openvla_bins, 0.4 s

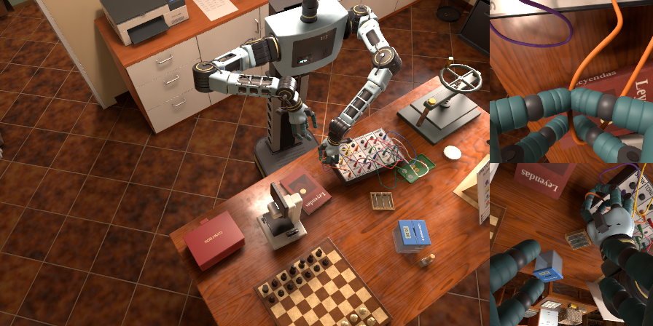R 245 -122 1374, 45 62 65, 42 -79 45, 48, tips 19 -32 131, 19 32 131, -19 32 131, -19 -32 131. L 364 -17 1590, -8 56 82, 29 80 -52, 0, tips 19 5 110, 19 -6 109, -19 -8 130, -19 8 130. Base. Camera 2265, -6 -52 -85

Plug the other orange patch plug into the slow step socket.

128 128 128 128 128 128 110 128 128 128 128 128 128 128 128 128 128 128 128 128 128 128 128 128 128 255 128 177 141 128 79 145 128 91 127 128 166 126 128 128 128
